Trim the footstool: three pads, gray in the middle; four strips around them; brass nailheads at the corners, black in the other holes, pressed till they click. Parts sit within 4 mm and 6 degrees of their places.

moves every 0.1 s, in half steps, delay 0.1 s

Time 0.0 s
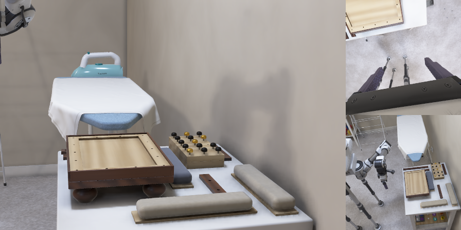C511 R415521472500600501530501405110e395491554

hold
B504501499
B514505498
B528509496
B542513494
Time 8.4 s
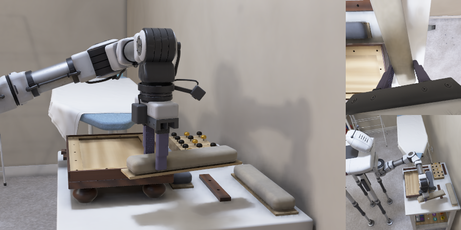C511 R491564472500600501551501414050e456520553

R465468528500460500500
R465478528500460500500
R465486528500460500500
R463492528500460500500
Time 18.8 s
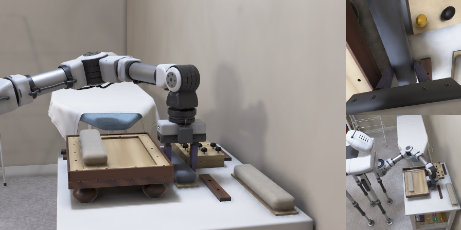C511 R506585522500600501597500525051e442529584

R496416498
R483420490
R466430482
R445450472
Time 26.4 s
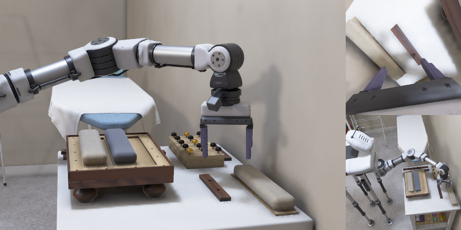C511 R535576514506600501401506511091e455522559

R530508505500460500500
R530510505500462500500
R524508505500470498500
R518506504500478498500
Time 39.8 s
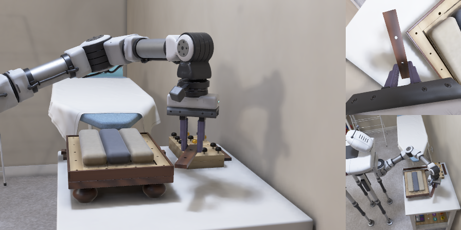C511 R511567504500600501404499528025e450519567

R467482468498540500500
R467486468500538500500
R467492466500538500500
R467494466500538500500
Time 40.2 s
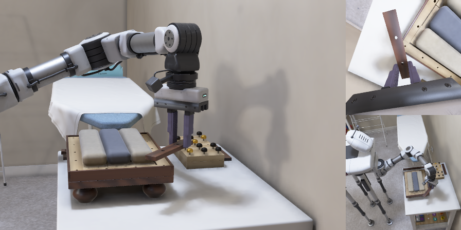C511 R504564496500600501416500555025e450518566

R467498466500538502500
R469500467500538502500
R467504466500538500500
R467506468500538500500e511514489
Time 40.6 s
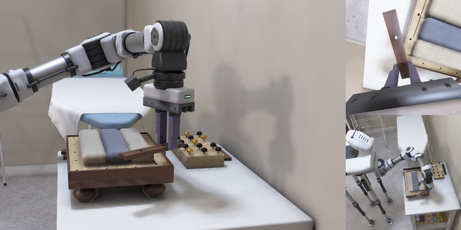C511 R497564489499600501435499576025e451519564

R467508466500538500500
R469508467500538502500
R469510469500536500500
R473510473498532500500
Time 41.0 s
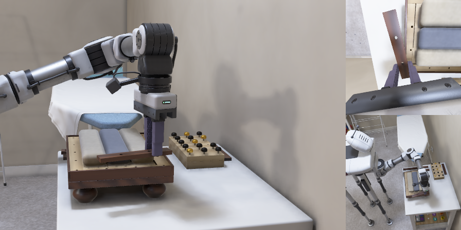C511 R490565482499600501459499591025e453521562

R480510480498524500500
R487508487500516502500
R493506493
R498502498500502500500
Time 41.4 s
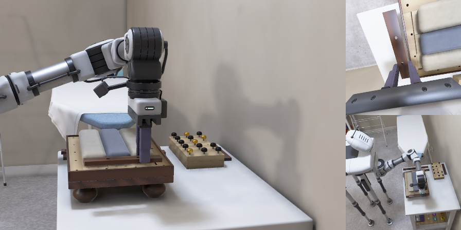C511 R486567478499600501475499597025e454523560

hold
hold
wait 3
R499506512
R497514524500498498500
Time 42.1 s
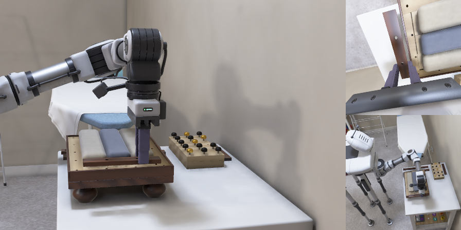C511 R486568478499600501475499597025e454523561

R497516528
R497516524500498498500
R498512516
R499510506500500500510
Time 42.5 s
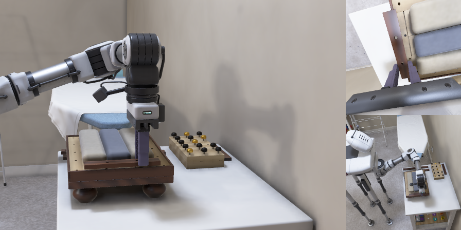C511 R485571484501600501474500596025e452524566

R500504500500500500504
R500502500
hold
hold
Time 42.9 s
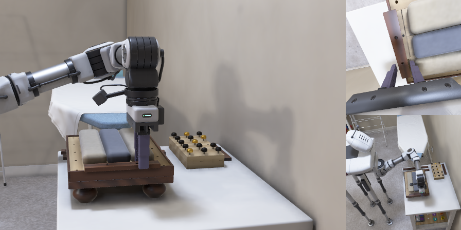C511 R485572484501600501473500596030e452524566

hold
R500498500
R500488500
R498476498
R493472487
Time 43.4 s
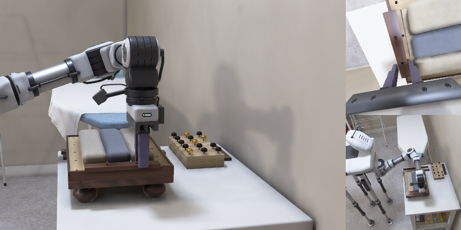C511 R485570484501600501473500596029e452523566

R485476474
R476484459500502500500
R469492450500502502500
R473504455
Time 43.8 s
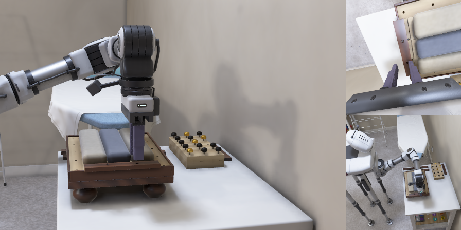C511 R482566477501600501474500597029e454520560

R479518468
R490530483
R496536496
R497526512
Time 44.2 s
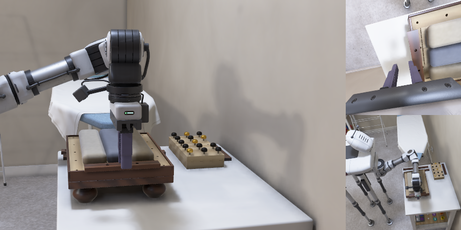C511 R478570472500600501474499597029e455522558

R496510522
R495498524e494508521
R494498517
R497500512
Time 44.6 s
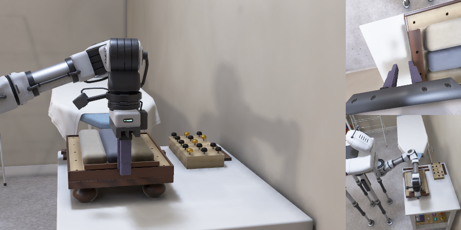C511 R477572476500600500474500597029e454523562

R499500506
R500500502
hold
hold
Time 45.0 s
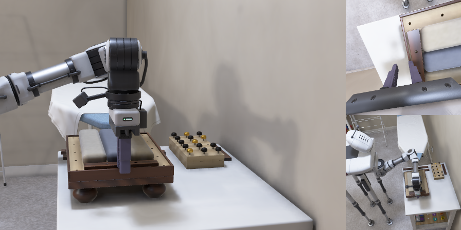C511 R477572477500600500474500597029e454523563

R500498498
R502492496500502500500
R504474504500504500500
R506458517502506500471
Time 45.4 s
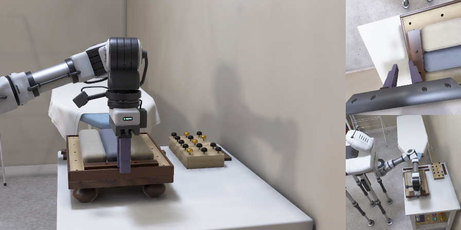C511 R477571476500600500475500597029e453522562

R516450538504512500500
R522454555504520500500
R530466576506526501500
R536476592508532501500
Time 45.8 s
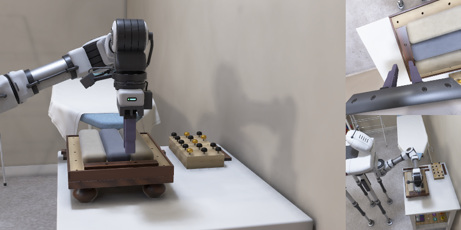C511 R481561485500600503486497599023e450520568

R541486603508536501500
R543494605508536501500e466500553
R543502605508536499500e460490550
R543504607508536497500
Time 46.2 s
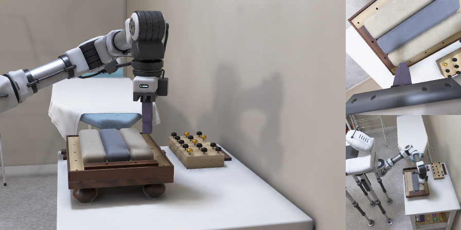C511 R489559507500600508512492599000e443520579

R543510607510538497500
R545512605510538497500
R545516605508538497500
R545516605506536497500e460496538
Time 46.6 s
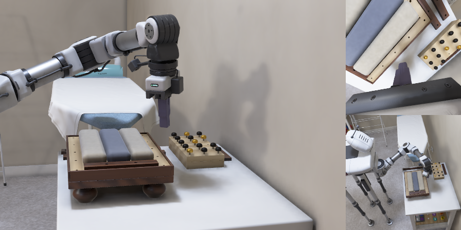C511 R498561530505599514538485591000e436523588

R543518605507536495500e458490534
R543518605509538495500
R545520605509538495500
R547520604507538495500
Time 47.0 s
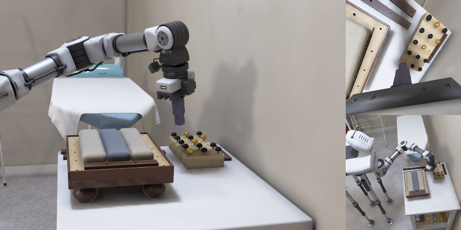C511 R507565553512598516561480577000e428524595

R545520603507538493500
R543520603507538493500
R543520603505536492500
R545520603505536492500
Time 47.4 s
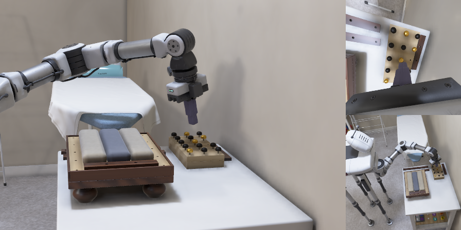C511 R517569575520597516579474556000e423530601

R544520599505536492500
R542518595505534492500
R536516580503530494500
R528514561503524494500
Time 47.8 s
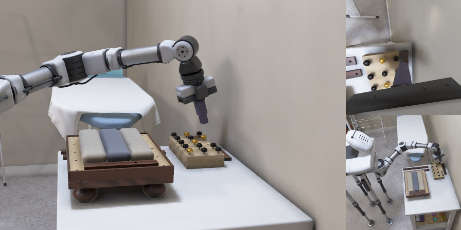C511 R526573596528595512589469534000e422535603

R520512540502516496500
R511510525502510498500
R507506511
hold
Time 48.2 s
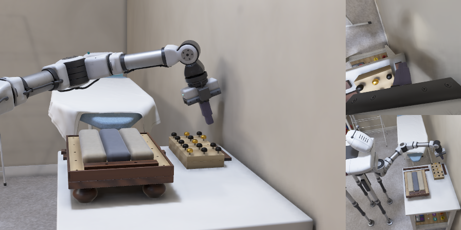C511 R529575604531594510591467524000e423537603

hold
hold
hold
R498528498
R496556498498502498500
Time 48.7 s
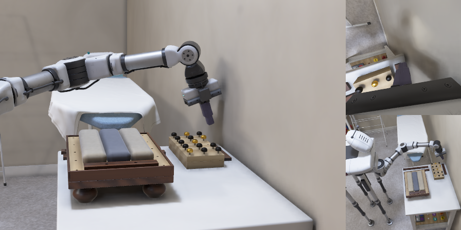C511 R529576604532594510591467524000e423538603

R498566498
R500554498498500500500
R500538498
R500522496
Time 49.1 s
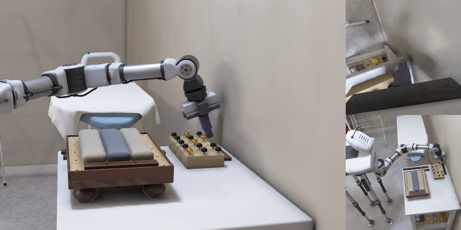C511 R529588604532594509591467524000e421544605

R504510484
R507502469
R513500453
R514500443
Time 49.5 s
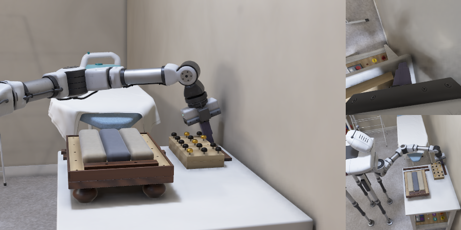C511 R530590599532594509591467524000e423544603

R517500437
R517500437
R517500435
R515500437e526502481
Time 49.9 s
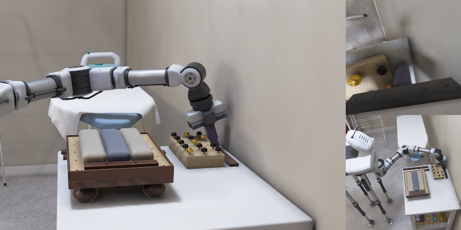C511 R534590586532594509591467524000e429543600

R515500439e526504481
R515500437
R517500437
R517502437
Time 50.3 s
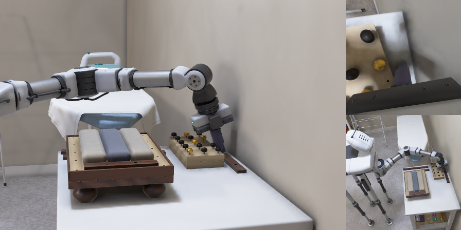C511 R537590573532594509591467524000e434543595

R517500437
R515500437
R515500437
R514500441
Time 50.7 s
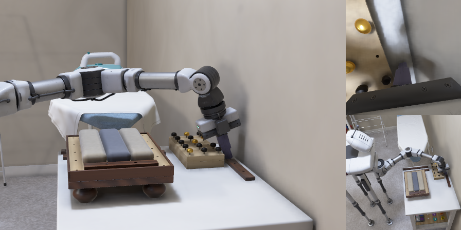C511 R541591559532594509591467524000e441543589

R513500451
R510498467
R504488484
R501478494
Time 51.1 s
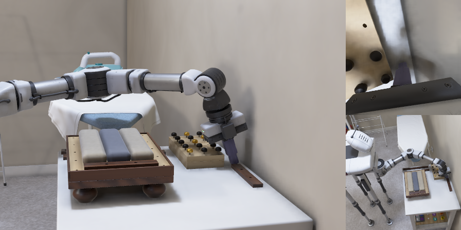C511 R543590550532594509591467524000e444542585

R500476480499500506500
R501482456497500512500
R504484428496500518500
R504484408496500522540
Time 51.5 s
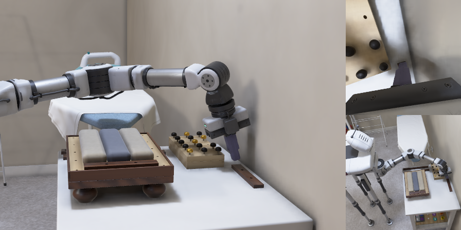C511 R543586544527596507593472524000e449539577

R503482396493500523540
R503484400493500523540
R503484418496500520540
R502486440497500514540
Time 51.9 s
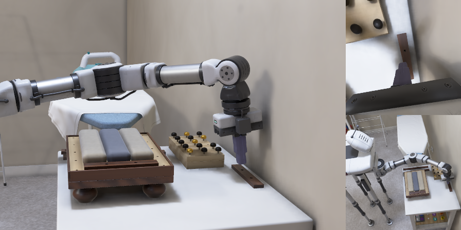C511 R544582523510599503596489525003e459537557

R501492470497500508540
R499498492500500502540
R500500500500500500537
hold
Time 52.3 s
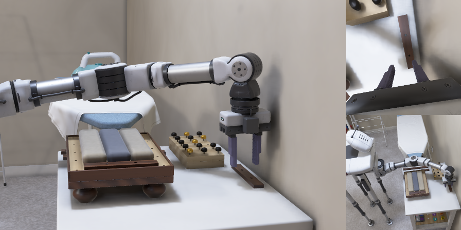C511 R545580517505600502597494525061e461536553

hold
hold
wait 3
R500502502
hold
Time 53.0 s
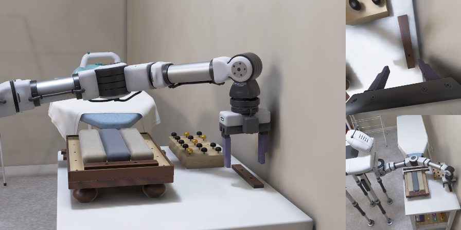C511 R545580517505600502597494525076e461536553

hold
hold
R504518500500502500500
R506538503
R506550503500504500500
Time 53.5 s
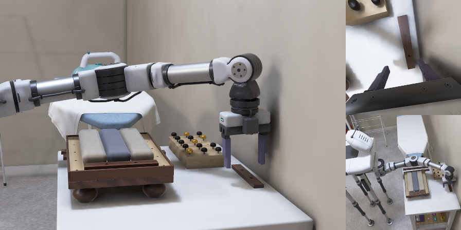C511 R545583518505600502597494525076e461538553

R504546502
R502530502
R502514502
R500504500
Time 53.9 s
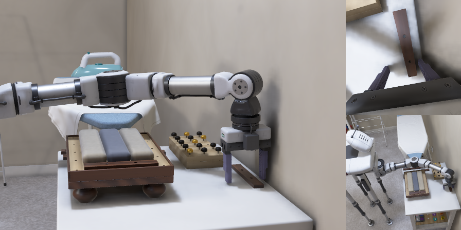C511 R546591518505600502597494523076e461542554

R500502500
R500500500502500500460
R500500500502500500460
R500500500500500498460
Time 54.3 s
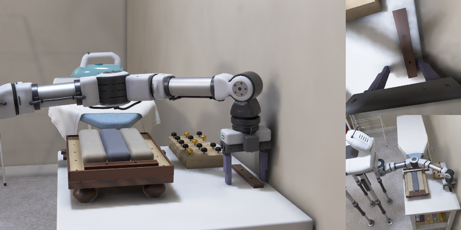C511 R546591518505600502597494523076e461542553

hold
hold
R500500500500500500460
R500500500500500502460
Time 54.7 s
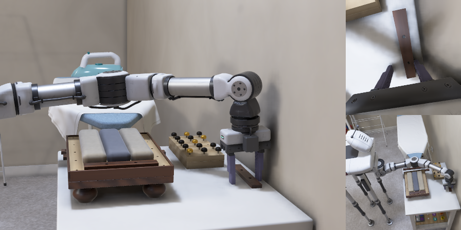C511 R546591518506600502597493523042e461542554

R500500500500500500464
hold
hold
hold
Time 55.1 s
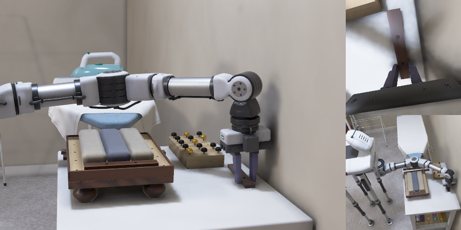C511 R546591518506600502597493523025e461542554

hold
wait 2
R500468500
R498434500500502502500
R490414503500506502500
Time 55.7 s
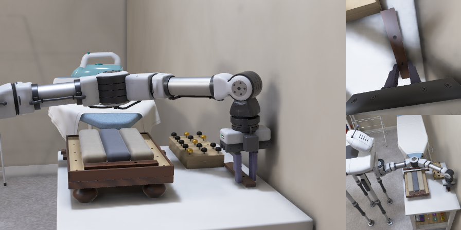C511 R546587518506600502597494523025e461538553

R475414507500510500500
R454422519500520500500e477470550
R433434527500530502500
R420450532500536502500
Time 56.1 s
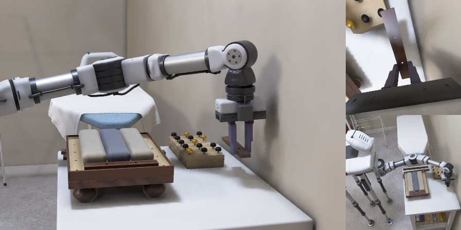C511 R539570521506600502599494512025e456531562

R412460535500540502500
R410468535500540504500e443470580
R410476535500540504500e440470574
R410484535500540504500
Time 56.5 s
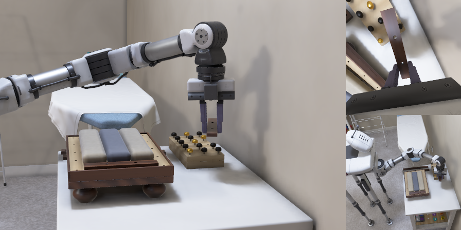C511 R520562528505600500598495483025e445526579

R410490535500540504500
R410492535500542502500e435488563
R408494534502542502500e427480561
R408498534502540502500e430490555
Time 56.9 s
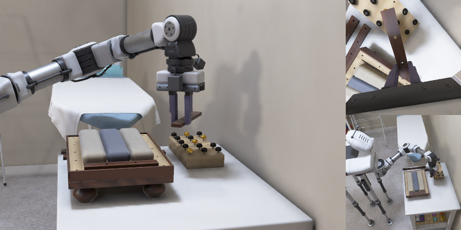C511 R501560535504600499589496455025e431524593

R410502535500540504500
R412504537500540504500e426500548
R410504537502540502500e419488544
R410508535502540502500e421500542
